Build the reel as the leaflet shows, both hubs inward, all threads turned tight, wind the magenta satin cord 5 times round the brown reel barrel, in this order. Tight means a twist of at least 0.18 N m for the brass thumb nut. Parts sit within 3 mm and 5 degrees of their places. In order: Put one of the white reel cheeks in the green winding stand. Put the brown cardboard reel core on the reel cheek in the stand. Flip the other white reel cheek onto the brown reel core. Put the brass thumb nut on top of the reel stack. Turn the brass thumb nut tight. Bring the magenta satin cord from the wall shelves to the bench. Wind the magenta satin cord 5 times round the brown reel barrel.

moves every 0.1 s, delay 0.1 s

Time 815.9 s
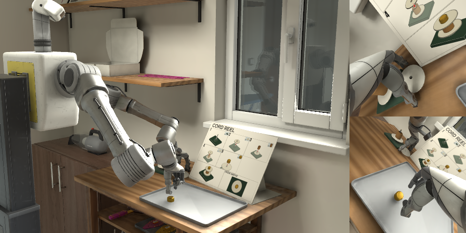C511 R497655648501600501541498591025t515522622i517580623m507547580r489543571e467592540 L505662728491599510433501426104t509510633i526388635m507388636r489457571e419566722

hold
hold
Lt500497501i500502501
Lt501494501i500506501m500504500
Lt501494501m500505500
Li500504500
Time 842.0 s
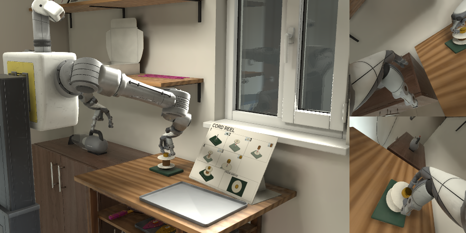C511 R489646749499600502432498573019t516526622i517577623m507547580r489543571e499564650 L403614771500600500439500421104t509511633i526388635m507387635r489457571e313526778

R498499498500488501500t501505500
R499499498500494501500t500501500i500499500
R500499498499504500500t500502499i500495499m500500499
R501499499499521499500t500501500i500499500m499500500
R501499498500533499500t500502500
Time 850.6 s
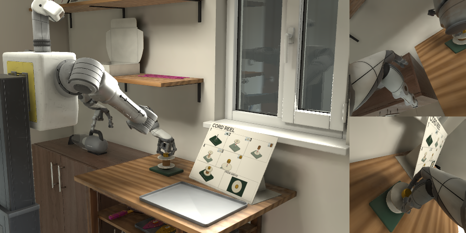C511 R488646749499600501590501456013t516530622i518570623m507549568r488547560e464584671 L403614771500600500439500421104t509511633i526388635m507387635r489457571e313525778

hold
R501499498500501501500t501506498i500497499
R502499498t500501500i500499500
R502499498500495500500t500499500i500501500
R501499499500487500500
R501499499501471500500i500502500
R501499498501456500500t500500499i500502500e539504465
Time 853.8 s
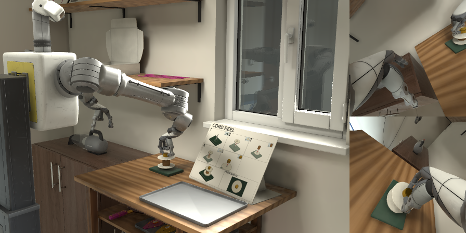C511 R488646749499600501437499578012t517531621i518572623m507547577r489544569e500560651 L403614771500600500439500421104t509511633i526388635m507387635r489457571e313525778

R501498498501523501500t500508498m500500497r500500497
R501498497500519501500t500508498m500500497r500500497
R499499497500517501500t500508498m500500497r500501497e504510489
R498499497501517501500t500508498m500500497r500501497
R499499497501518500500
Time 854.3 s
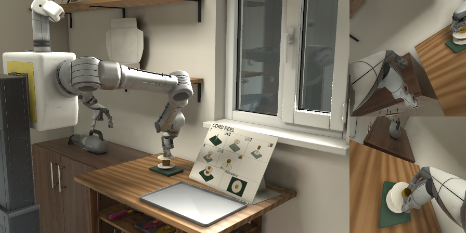C511 R488646749499600500476500597012t517532622i518572623m507547572r489544564e504548651 L403614771500600500439500421104t509511633i526388635m507387635r489457571e313525778

R499500497500526500500t500507498m500500497r500501498e496542481
R499500498500541500500e489549484
R499499498500552500500
R500499499501556500500t500507498m500502499r500501499e475541509
R500499499500556500500
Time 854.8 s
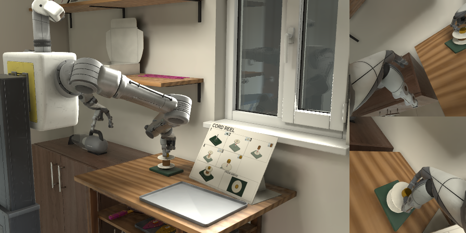C511 R488646749498600500547501588012t517532622i518572623m507547569r489546561e498574643 L403614771500600500439500421104t509511633i526388635m507387635r489457571e312525778

R500499499499556500500e465524532
R500499499499556499500t501509497
R500499499499556499500e455513543
R501499499498556499500
R501498499498556500500
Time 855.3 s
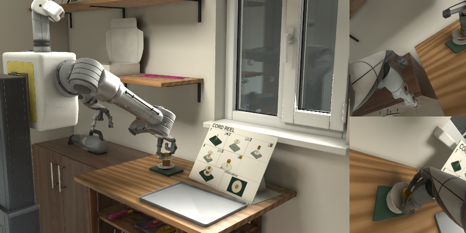C511 R488646749497600502600503505014t516529622i518570622m507549568r489547560e477584661 L403613771500600500439500421104t509511633i526388635m507387635r489457571e313525778

R500498499498543500500t501510497i500496499
R500499498498521499500t501510497
Rt501511497
R502498498t501511497
Rt501510498
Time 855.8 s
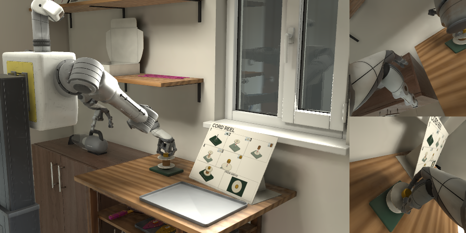C511 R488646749498600501590502456014t516529622i518570623m507549568r489547560e465583671 L403614771500600500439500421104t509511633i526388635m507387635r489457571e313525778

R500499498
hold
hold
hold
R501499498501501500500t501506498i501497499
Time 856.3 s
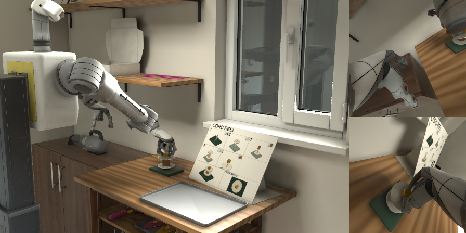C511 R488646749498600501590502456014t516530622i518570623m507549568r489547560e465583671 L403614771500600500439500421104t509511633i526388635m507387635r489457571e313525778

R502499499t500501500i500499500
R502499499500496500500t500499500i500501500
R501498499500488500500
R501499499501471500500t500500499i500501500
R501499498501456500500t500500499i500502500e539503465
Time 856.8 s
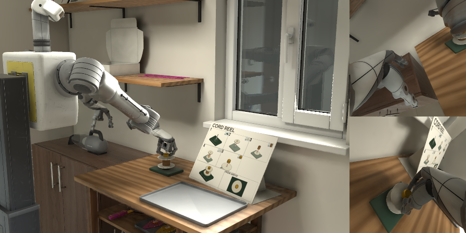C511 R488646749499600501597502476017t516527622i518571623m507549568r489547560e471584666 L403614771500600500439500421104t509511633i526388635m507387635r489457571e313525778

R500499497501449500500t500498500i500503500
R500499497501448500500e543491462
R499499498502447500500t500499500
R499499499502447501500e537481466
R499499498501448501500i499501500m500499505r500498504
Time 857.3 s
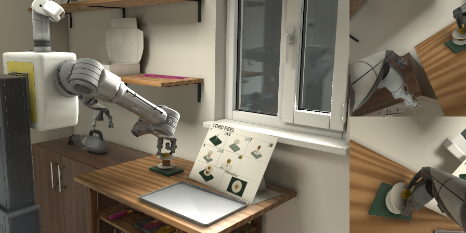C511 R488646749500600500576500565020t516525622i518574623m507549568r489547560e493579647 L403613770500600500439500421104t509511633i526388635m507387635r489457571e313525778

R499499498501448501500m500499506r500497507e528472479
R499499498502447501500m500500506r500497507
R499498498502449501500m500500506r500499506
R500497499502463501500m500499505r500500504e512457511
R501497499502476502500m500499504
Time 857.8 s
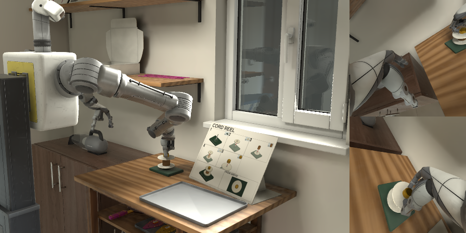C511 R488647749500600501497499600020t516525622i517575623m507548578r489543570e504561643 L403614771500600500439500421104t509511633i526388635m507387635r489457571e313525778

R500497499501482502500
R499498499500483501500r500500501
R500498498500484500500m500500501e492463530
R502497498500485499500e492477522
R500498499500482499500
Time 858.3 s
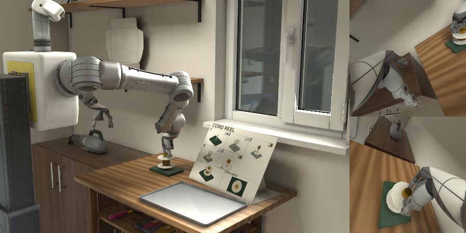C511 R489646749499600502469498595020t516525622i517575623m507547580r489543571e503546652 L403614771500600500439500421104t509511633i526388635m507387635r489457571e313525778

R496498498500476500500e495537494
R496498497500473501500e491548493
R499499496500474500500t500501500e485542503
R499499497499479500500t501504500i501496500e482529510
R499500497499485500500t501505500 L499499499
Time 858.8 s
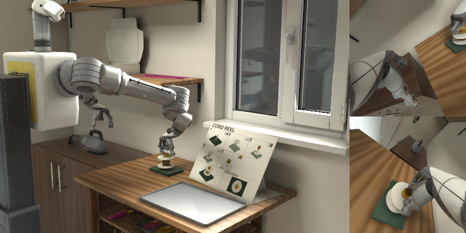C511 R489646749499600502429498571018t516526622i517575623m507547580r489543571e498562653 L404613770500600500439500421104t509511633i526388635m507387635r489457571e313525778

R499500497500491500500t501505500i500501500
Rt500501500i499500500
R501499498499510500500t500502499i500496499m500500499r500500499
R501499499499526500500t500505499i501492498m500500496r500500497e514482490
R500498499500534500500t500507498i501490497e517463496
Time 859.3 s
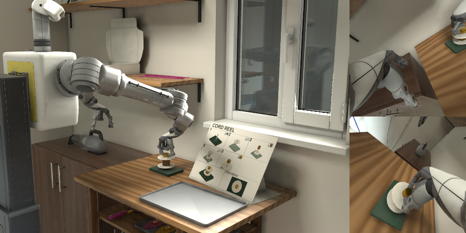C511 R488647749499600501432498573014t516530622i517573623m507547580r489543571e497563653 L403614771500600500439500421104t509511633i526388635m507387635r489457571e313525778

R500498498500529500500t500507498m500500497r500500497e510457505
R500498498501521500500t500508498i501491497m500500497r500500497e502462513
R501498498501516500500t500508498m500500497r500500497
R501498497501514501500t500508498m500500497r500500497e500488503
R498499496500513501500t500508498i501492498m500500497r500501497e503508493
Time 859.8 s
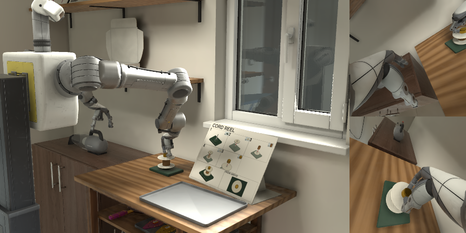C511 R489646750499600501472499596012t516531622i518571623m507547573r489543565e502543655 L403614771500600500439500421104t509511633i526388635m507387635r489457571e313525778

R497499496500513501500e505524483
R498499497501513501500t500508498m500500497r500501497
R499499497501514500500
R498500497500525500500t500508498m500501497r500501498
R498500498499541500500e490549485
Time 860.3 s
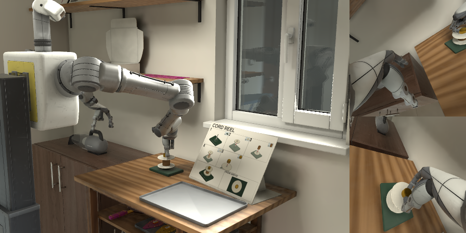C511 R488646749498600501502499600012t517532622i518572624m507548569r489545561e504559644 L403613771500600500439500421104t509511633i526388635m507387635r489457571e313525778

R499499498500552500500
R500499499500556500500t500508498r500501499e475540511
R500499499500556500500
R500499499499556500500e465524533
R500499499498556500500t501509497i501493497
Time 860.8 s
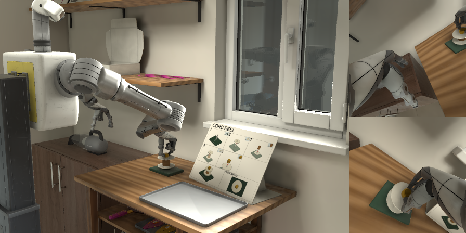C511 R488646749497600502580501561013t516530623i518570624m507548568r489546560e495575646 L403613770500600500439500421104t509511633i526388635m507387635r489457571e313525778

R500499499498556499500e456512544
R500499499498556500500e454502548
R501499499497556500500
R500498499497541500500
R500499497498519499500t501511497i500496499
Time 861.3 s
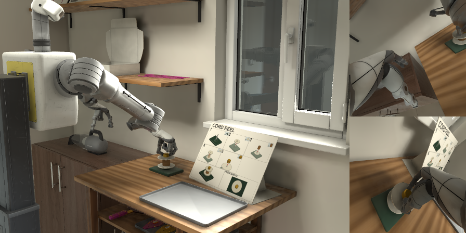C511 R488646749498600502594503465014t516529623i518569623m507548568r489546560e473581667 L403613770500600500439500421104t509511633i526388635m507387635r489457571e313525778

hold
hold
R500499498500500500500
R500499498
hold
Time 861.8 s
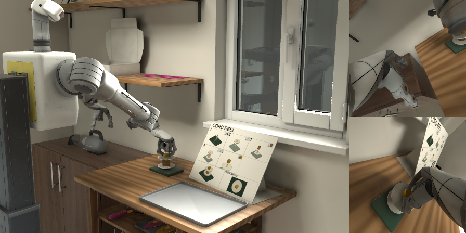C511 R488646750499600502590502457013t516530622i518570623m507548568r489546560e468580671 L403613770500600500439500421104t509511633i526388635m507387635r489457571e313525778

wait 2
R501499497499501501500t501506498i501497499
Rt500501500i500499500
R501499497499497501500t500499500i500501500
R501499497500488501500
R501499497500471500500t500500499i500501500
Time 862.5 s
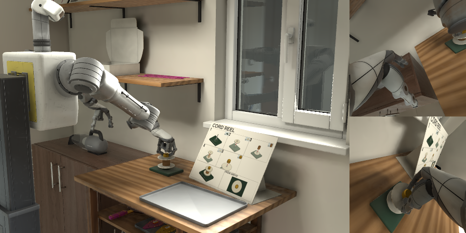C511 R488646749499600501591502458015t516528623i518571624m507548568r489546560e468580671 L403614771500600500439500421104t509511633i526388635m507387635r489457571e313525778

R501499497501456500500t500499500i500502500e540499467
R500500496501450500500t500497500i500504500
R500500496501448500500
R500500497501448500500e538485465
R499499498501448500500t500500499i499501500m500499505r500498505
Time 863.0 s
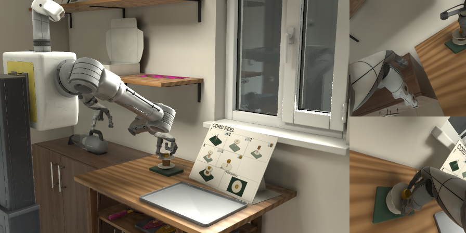C511 R489646749499600501595500532020t515525623i518575623m507548568r489546560e487579655 L403613770500600500439500421104t509511633i526388635m507387635r489457571e313525778

R499499498501448501500t500501500m500499506r500497507e530477473
R500499498501447501500t500501500m500500506r500498508
R501498497501447501500m500500507r500499506
R500498497501450501500r500500504e516457504
R501497499502464501500m500500504
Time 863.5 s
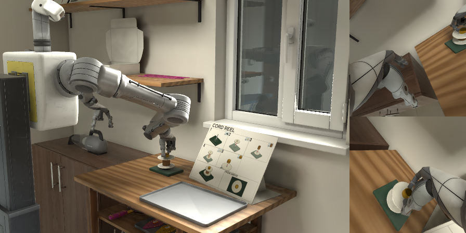C511 R488647749500600500517500598020t516525622i517576623m507547577r489543570e504561644 L403613770500600500439500421104t509511633i526388635m507387635r489457571e313525778

R502497499502478501500
R500498499501484501500
R499498499500486501500r500500501
R497500498499486501500
R497501498500486501500
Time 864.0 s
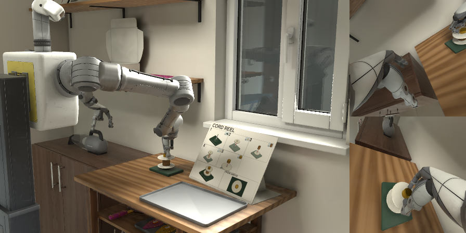C511 R488646749499600502480498598020t516525622i517576624m507547580r489543571e504549650 L403613771500600500439500421104t509511633i526388635m507387635r489457571e313525778

R501498499501486500500
R504493500501481498500
R501493499500474498500e481502521
R498499495499471500500e498528500
R501504491499474501500i500497500e498534499
